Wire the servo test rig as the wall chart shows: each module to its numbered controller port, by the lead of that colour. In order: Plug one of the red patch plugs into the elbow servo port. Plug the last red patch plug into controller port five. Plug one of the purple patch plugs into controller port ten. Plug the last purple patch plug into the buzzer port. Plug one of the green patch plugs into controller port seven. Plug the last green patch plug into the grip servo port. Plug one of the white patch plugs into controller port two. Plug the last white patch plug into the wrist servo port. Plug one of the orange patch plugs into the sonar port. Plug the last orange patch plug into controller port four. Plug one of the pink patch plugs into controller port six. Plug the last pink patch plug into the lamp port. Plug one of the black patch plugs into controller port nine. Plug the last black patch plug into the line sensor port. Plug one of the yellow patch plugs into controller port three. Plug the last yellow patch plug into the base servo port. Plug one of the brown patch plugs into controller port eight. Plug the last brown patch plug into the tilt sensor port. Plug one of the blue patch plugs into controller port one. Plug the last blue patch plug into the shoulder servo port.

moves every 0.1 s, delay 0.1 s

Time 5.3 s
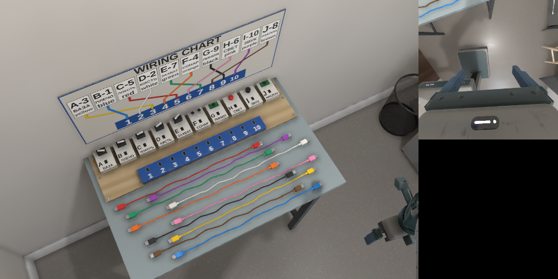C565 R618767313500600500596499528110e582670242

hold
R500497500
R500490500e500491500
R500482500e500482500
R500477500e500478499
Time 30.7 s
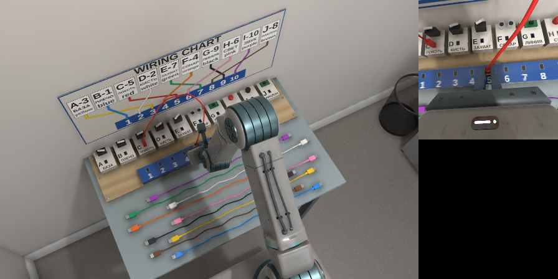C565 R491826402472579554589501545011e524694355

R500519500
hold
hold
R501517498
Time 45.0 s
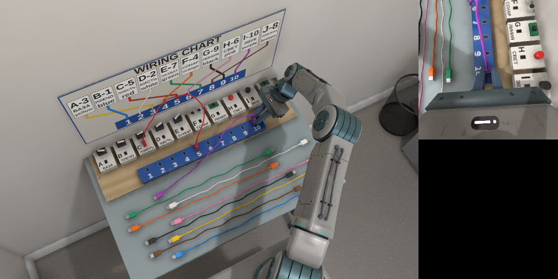C565 R544829429449582475456499590014e581731371

hold
hold
hold
R500500500500500500510
R500500500500500500508
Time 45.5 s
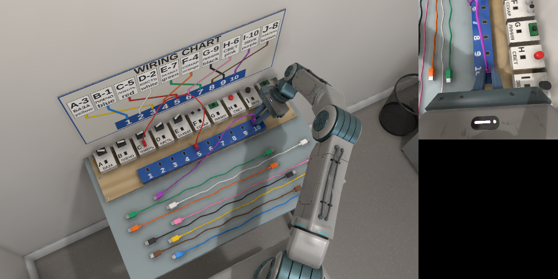C565 R544829429449582475456499590024e581731371

hold
hold
R502497500
R505490502
R510482504
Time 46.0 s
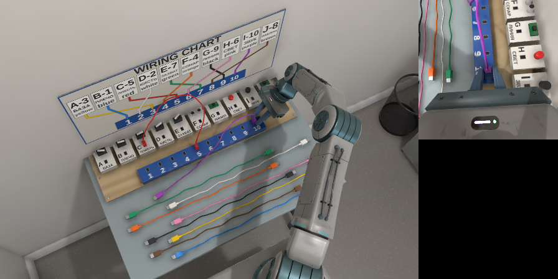C565 R544828429449582475456499590022e582730370

R516474506
R520465506497503499500
R519454505492511496500
R512447502487518492500
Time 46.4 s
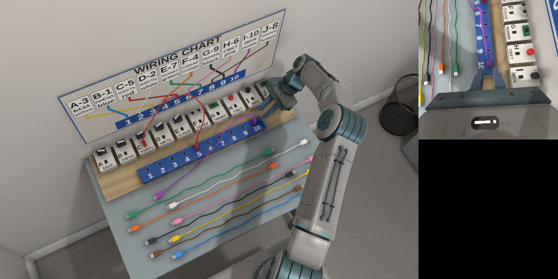C565 R551815432449582475459503591022e583723368

R498445494484521490500
R481453484482523489500
R466469473481524489500
R456484465481524489500
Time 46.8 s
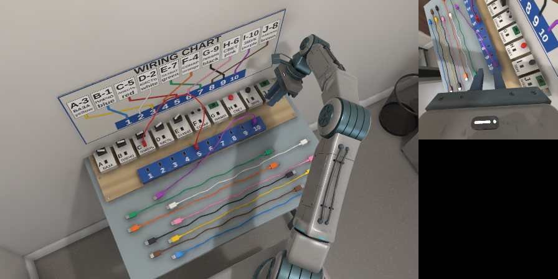C565 R548794428452583471493529596022e576706363

R452494463482524489500
R452498462482524489500
R452499462481525489500
R451499462481525489500
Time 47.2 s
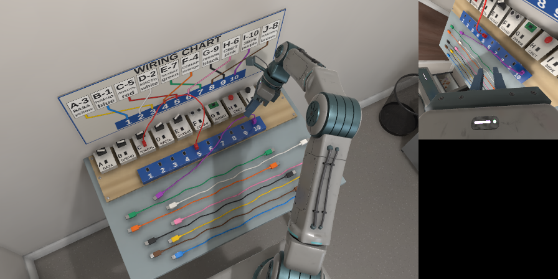C565 R527791411454582466532551580022e564694358

R451499462482524489500
R451499462482524489500
R451500463482524489500
R451500463482524489500
